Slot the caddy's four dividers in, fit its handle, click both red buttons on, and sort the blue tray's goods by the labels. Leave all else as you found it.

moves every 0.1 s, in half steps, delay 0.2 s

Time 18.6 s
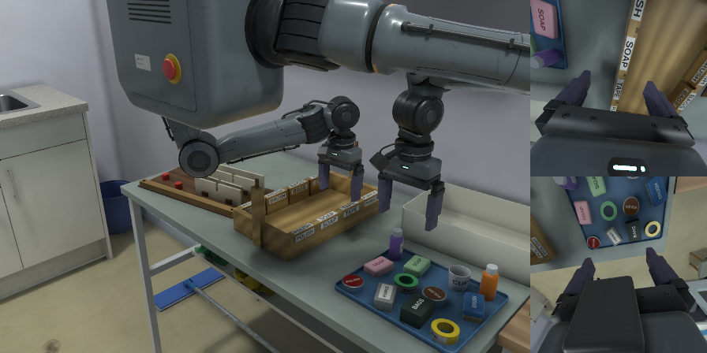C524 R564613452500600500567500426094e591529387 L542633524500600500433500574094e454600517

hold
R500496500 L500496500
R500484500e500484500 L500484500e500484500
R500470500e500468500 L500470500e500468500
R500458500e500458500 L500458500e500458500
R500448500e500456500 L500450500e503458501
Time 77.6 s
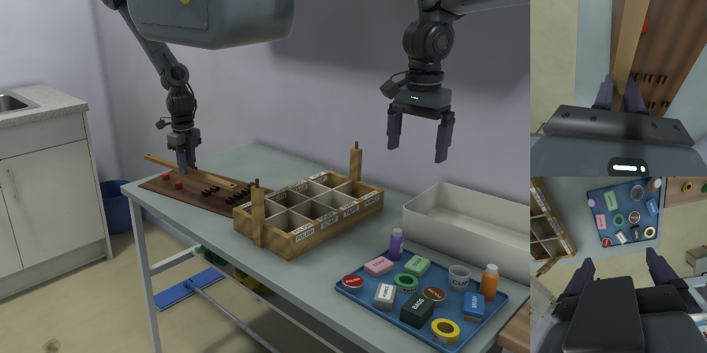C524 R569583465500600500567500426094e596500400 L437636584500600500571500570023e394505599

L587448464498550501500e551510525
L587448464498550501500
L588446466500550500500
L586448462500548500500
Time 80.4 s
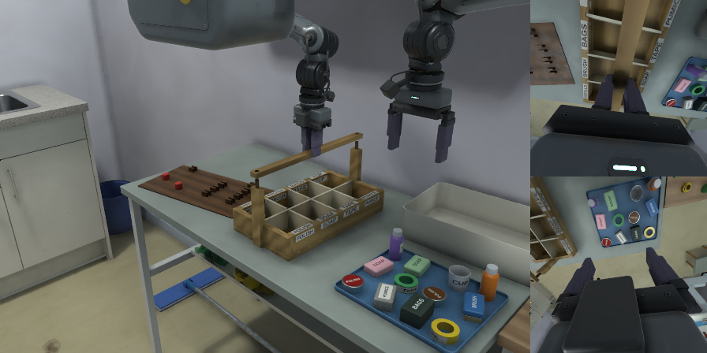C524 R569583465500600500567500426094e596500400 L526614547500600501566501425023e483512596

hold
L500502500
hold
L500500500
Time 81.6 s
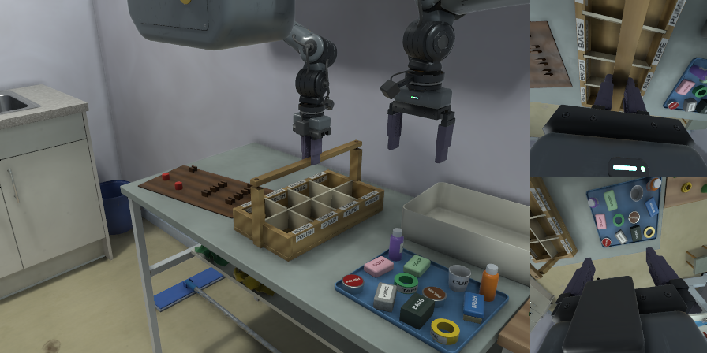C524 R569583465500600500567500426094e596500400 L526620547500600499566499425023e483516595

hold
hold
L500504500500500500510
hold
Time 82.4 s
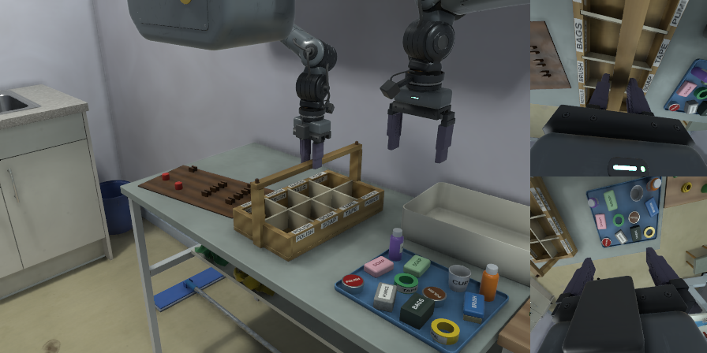C524 R569583465500600500567500426094e596500400 L526622547500600500566500425033e483517595

L500490500
L500476500
L492460506500498500500
L477448513500490500500
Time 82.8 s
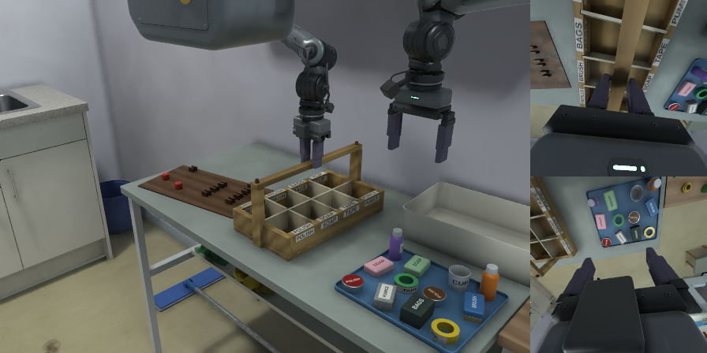C524 R569583465500600500567500426094e596500400 L526620547500600500566500425033e483516596

L455460526500480500500
L430496539500470500500
L415522549501464502513
L408530550501462502500e407508533
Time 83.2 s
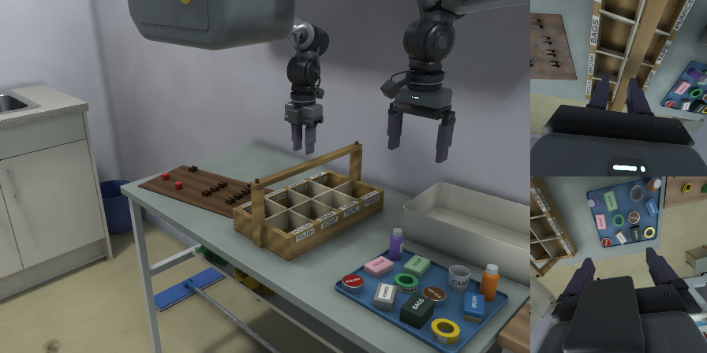C524 R569583465500600500567500426094e596500400 L516613552501600500576499435033e472512603

L410530549500462500500e401502529
L411528551500462500500e394502523
L409528551500462500500e392500515
L411528551500462500500e392494511
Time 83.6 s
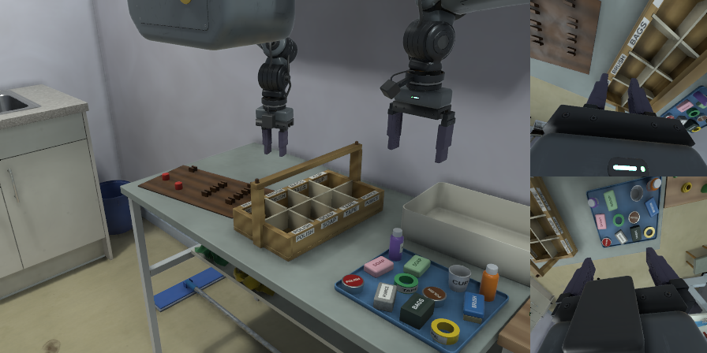C524 R569583465500600500567500426094e596500400 L497619563500600500592500460046e451513609

L410530549500462500500e395490503
L411530551500462500500
L411528551500462500500
L411528551500462500500
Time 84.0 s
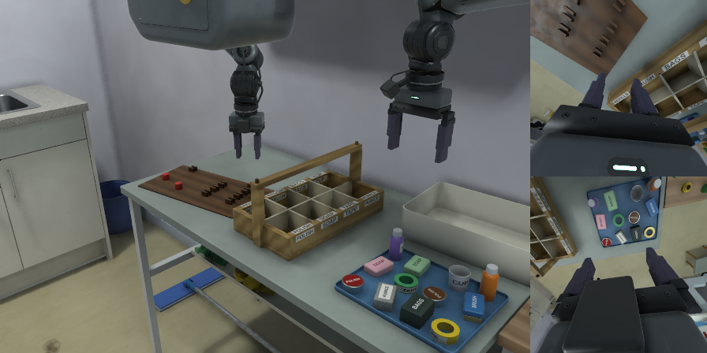C524 R569583465500600500567500426094e596500400 L477626574500600500599500488046e427511609

L411528551500462500500
L411528551500460500500
L413528550500460500500
L411528551500462500500
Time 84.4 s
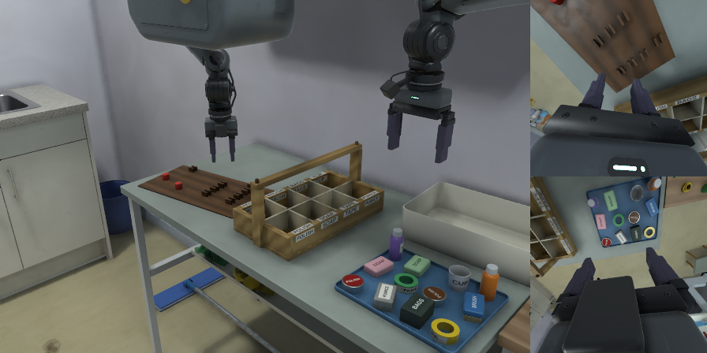C524 R569583465500600500567500426094e596500400 L457632585500600500598500518046e408508605

L411528551500462500500
L410528549500462500500
L412528548500462500500
L416526548502464499500
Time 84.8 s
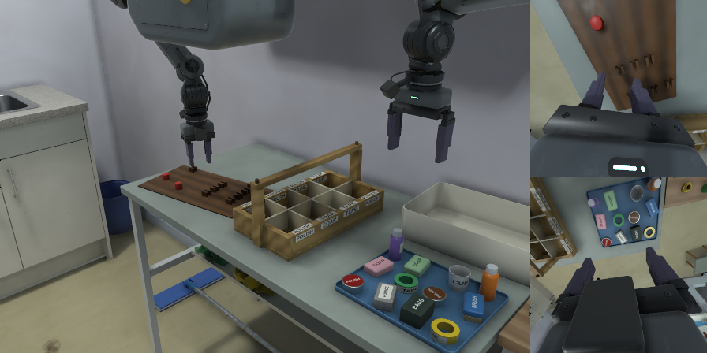C524 R569583465500600500567500426094e596500400 L437638596500600500589500546046e397505601

L431522541502470499500
L451514527500480500500
L474508515500488500500
hold
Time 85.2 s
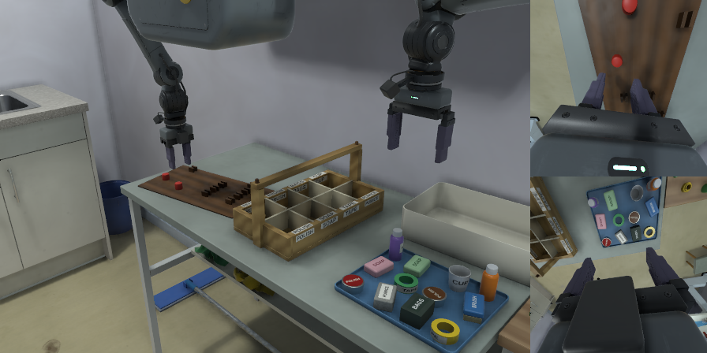C524 R569583465500600500567500426094e596500400 L422643605500600500577500564046e393504599

hold
hold
hold
hold
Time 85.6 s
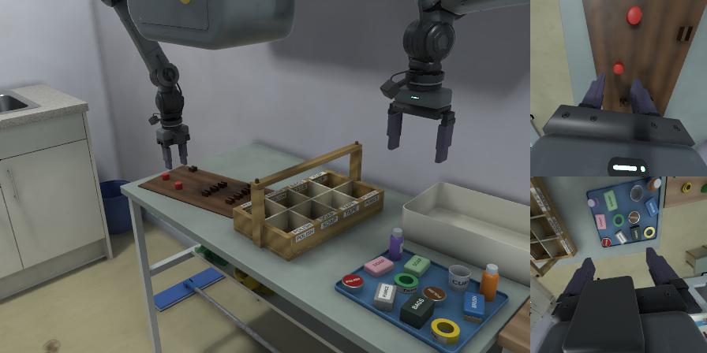C524 R569583465500600500567500426094e596500400 L421643605500600500575500566046e393504598

hold
hold
L500514500500500500494
L500530500e526516512
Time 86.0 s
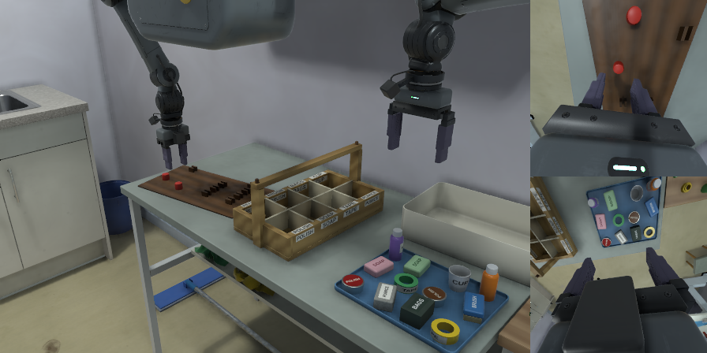C524 R569583465500600500567500426094e596500400 L421643605500600500575500566046e393504598

L501550497e534538511
L503566501e538554506
L498566496
L500550500
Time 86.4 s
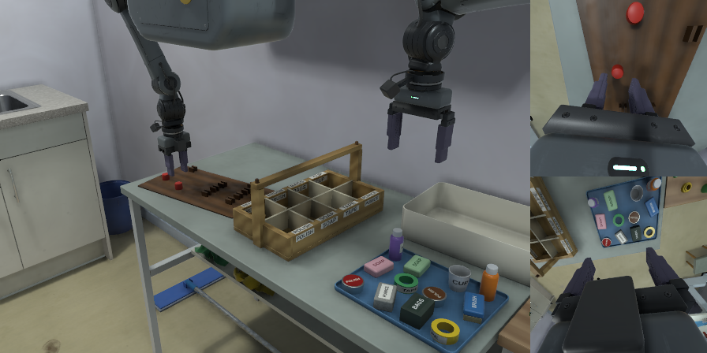C524 R569583465500600500567500426094e596500400 L421654605500600500575500566040e399512600

L499532503500500500500
L498516501
L500506500
hold
